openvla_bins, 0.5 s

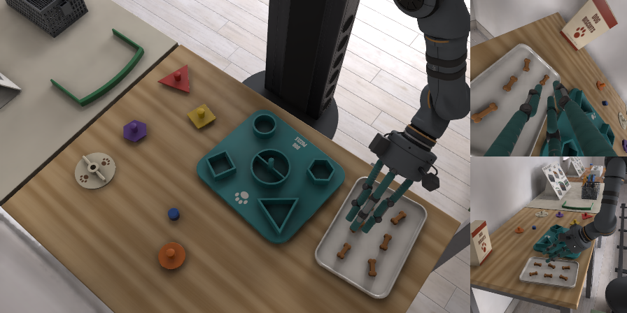R 258 137 980, -48 82 30, -43 8 -90, 30. Camera 996, -2 -47 -88

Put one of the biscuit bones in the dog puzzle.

131 130 129 127 126 125 59
